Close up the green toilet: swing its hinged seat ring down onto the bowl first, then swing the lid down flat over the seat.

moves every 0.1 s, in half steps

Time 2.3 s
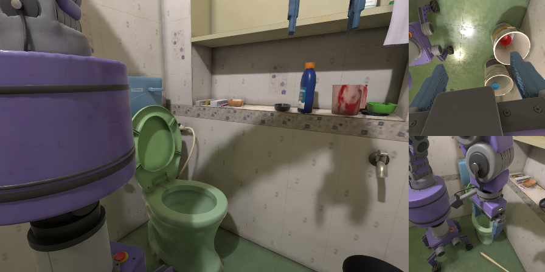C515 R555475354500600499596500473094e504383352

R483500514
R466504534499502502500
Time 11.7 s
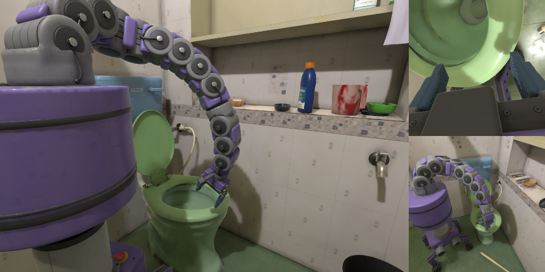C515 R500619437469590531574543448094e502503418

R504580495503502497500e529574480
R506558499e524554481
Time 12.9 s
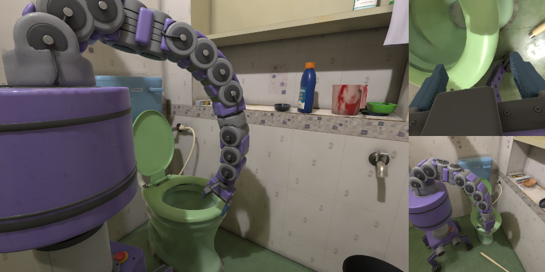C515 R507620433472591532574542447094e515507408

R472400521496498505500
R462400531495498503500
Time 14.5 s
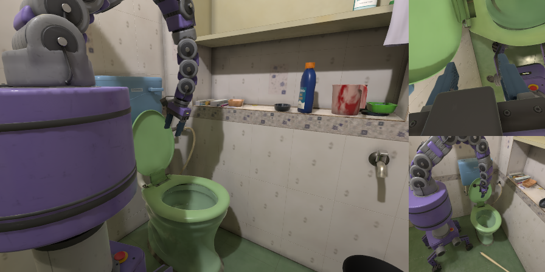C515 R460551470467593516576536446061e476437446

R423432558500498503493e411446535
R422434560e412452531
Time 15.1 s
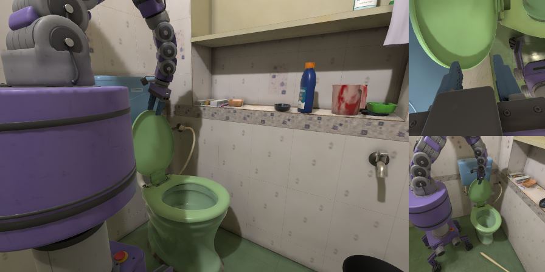C515 R436532489467593516576536446048e447422455

R424454557e427482520
R438468547e443492518
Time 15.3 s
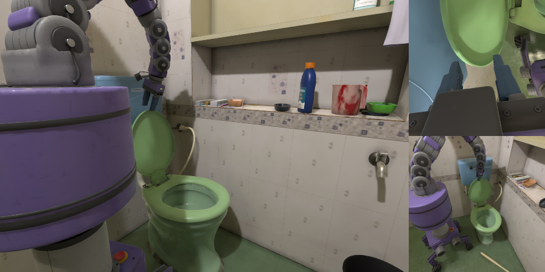C515 R429528495467593515576536446048e438419456

R453480534e464496512
R476490516e482502509
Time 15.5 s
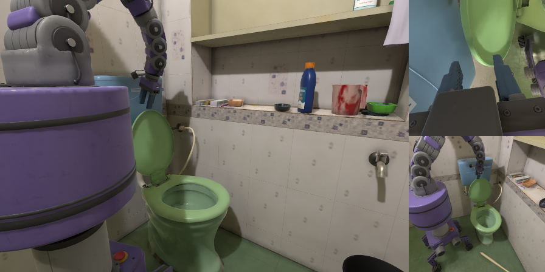C515 R425526498466593516576537446048e434419458

R492494504
hold
hold
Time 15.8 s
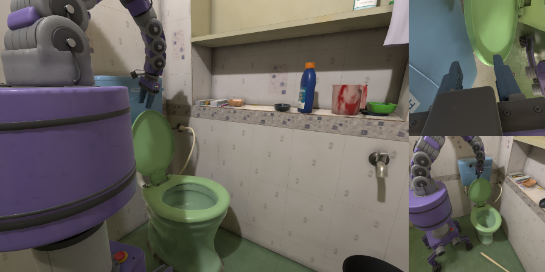C515 R424526498466593516576537446048e433419458

R500498497502498501500
hold
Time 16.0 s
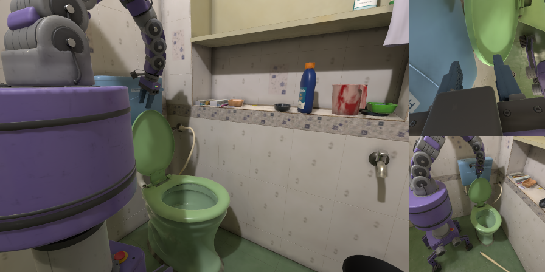C515 R424526498466593516576537446048e433419458

R498506499
R494522501
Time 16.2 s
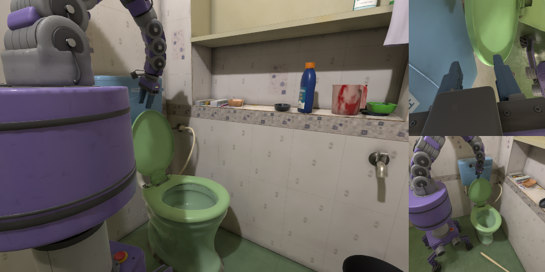C515 R424527499465592516576538447048e433419458

R492534504
R491540505
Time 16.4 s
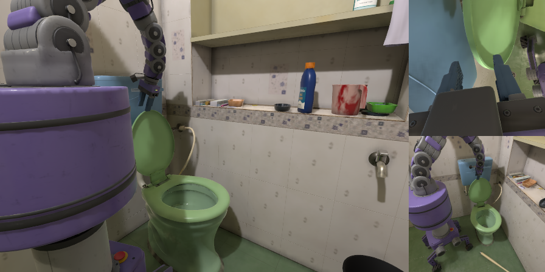C515 R423531499465592516576538447048e434422460

R489538504501502498492
R488534505
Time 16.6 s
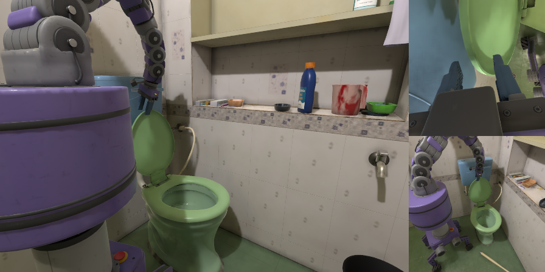C515 R422535500466593516576537446047e434426462

R490524502500500500467
R494514501
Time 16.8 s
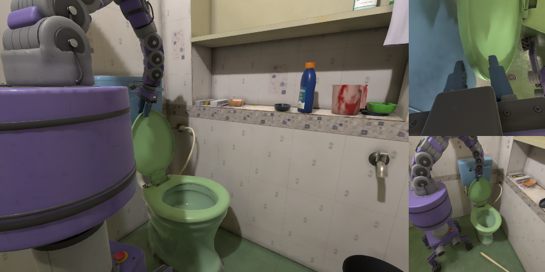C515 R420539501466593516576537446031e433429463

R506502492
R518494484
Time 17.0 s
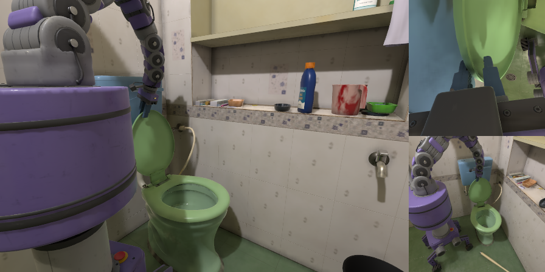C515 R421539500466593516576537447021e434429463

R541492469502502501500
R564490454500504503500
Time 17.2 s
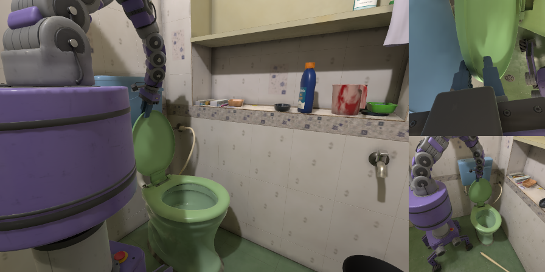C515 R425539497465592517577538448021e438428461

R579494443499504504491
R587498439499504504500
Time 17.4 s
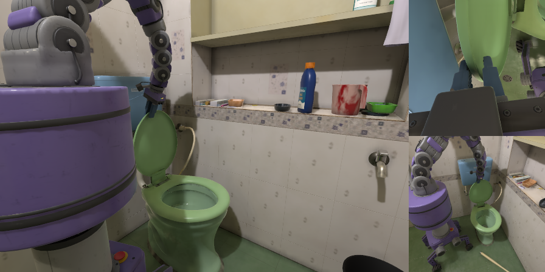C515 R432538492464592518576540449020e446427458

R591504438498504506504e586506465
R589510436499504507500
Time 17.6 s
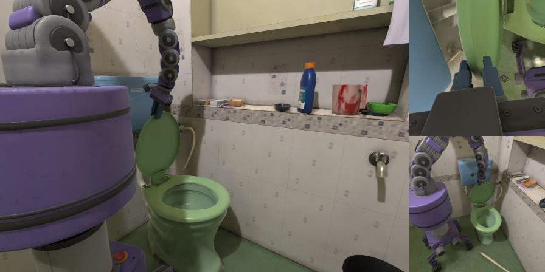C515 R442539485462591519576542450019e456427454

R588516438502506507510
R585522441504506508503
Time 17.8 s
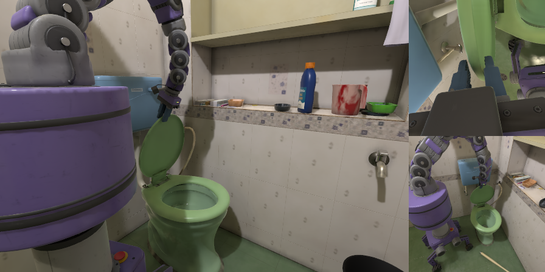C515 R451541479460589520574545449029e467429448

R584532442504502508500
R580540444505500507504
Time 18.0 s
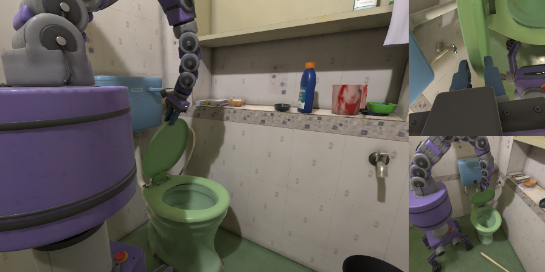C515 R460545473457588522572548450023e479433443

R576546446505502507522
R568552447505502507500
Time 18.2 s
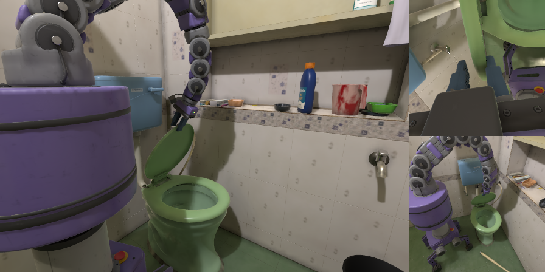C515 R468550467455586524570551450033e489439437

R561556452503500505525
R554558457503500503500
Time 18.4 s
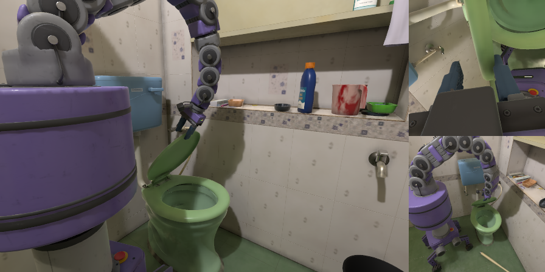C515 R475556462452584525569553451051e498446432

R552564460504502501520
R548568462504502498500
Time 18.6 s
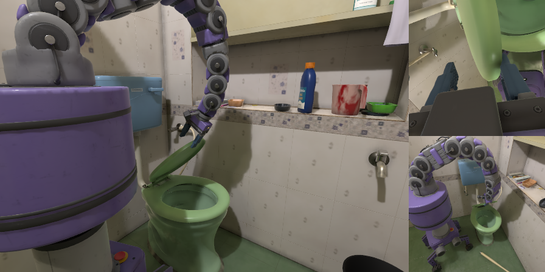C515 R481563458452583527568555452067e504453428

R543576463503502497516
R542580468504504495500
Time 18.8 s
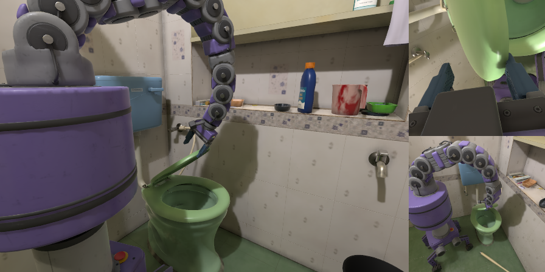C515 R486571454452583528568555452080e509462424

R540588468504504495511
R536590470
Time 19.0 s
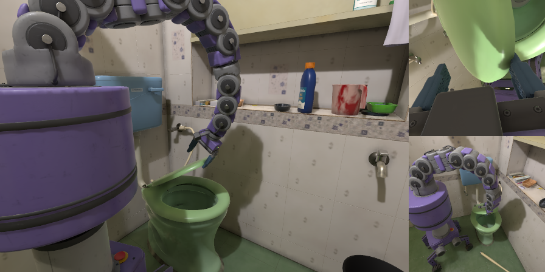C515 R491581451453583530568555452091e513471420

R532594474501502496503
R525596479502504494500
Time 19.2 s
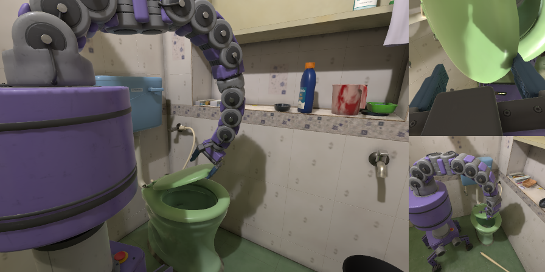C515 R494591448453583530568555452094e515482418

R524598484e509602479
R517600486
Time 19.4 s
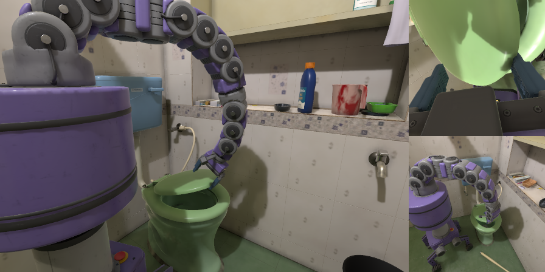C515 R497602446455584531568555452094e516492416

R513590490
R507572495
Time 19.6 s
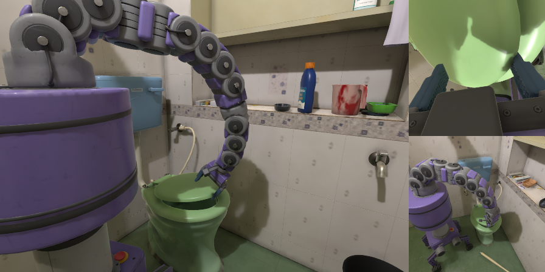C515 R499613445455584531568555452094e516503414

R505552494
R509530495
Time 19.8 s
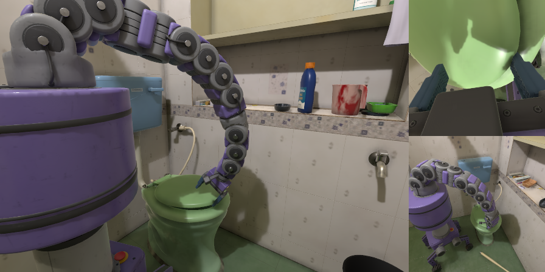C515 R500619444455584531568555452094e515510413

R511514493
R514504493
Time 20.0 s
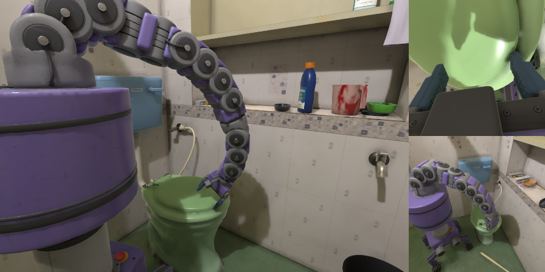C515 R501621443455584531568555452094e515512412

R513502490
R513500490
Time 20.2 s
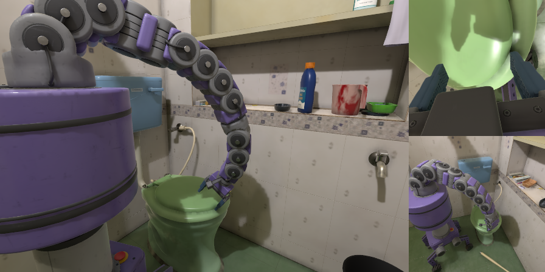C515 R503622442455584531568555452094e516513411

R517492486
R522478482
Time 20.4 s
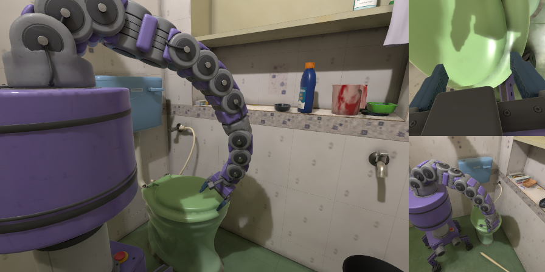C515 R505622441456584531569554452094e516513410

R522452482
R515420489
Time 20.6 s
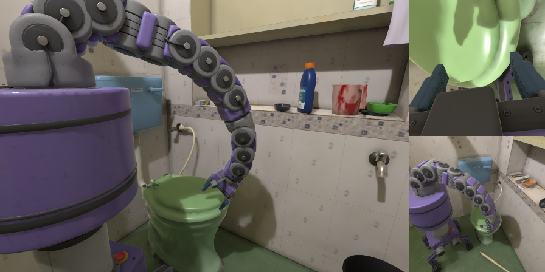C515 R507618439456584532568554451094e518509408

R512400495
R508398494
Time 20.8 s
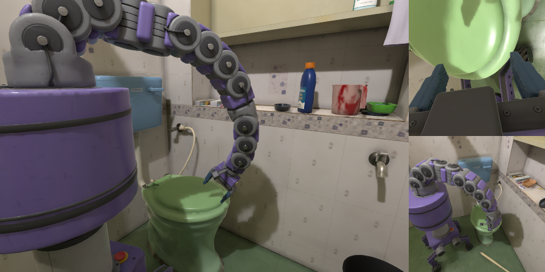C515 R508607438456584532569554451094e521498408

R511410493
R508432494
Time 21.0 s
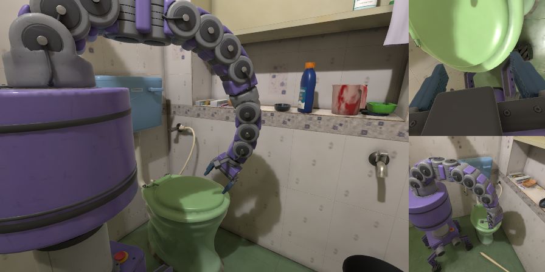C515 R509598437456584532569554451094e522488407

R505456497
hold
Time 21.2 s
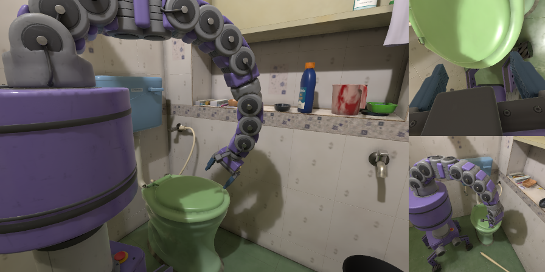C515 R510593437456584532569554452094e522484406

R498494499
hold
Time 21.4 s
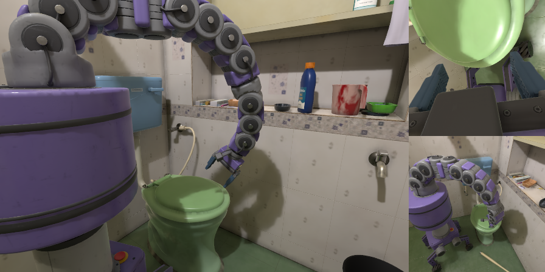C515 R510592437456584531569554452094e522483406

hold
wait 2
R494498501
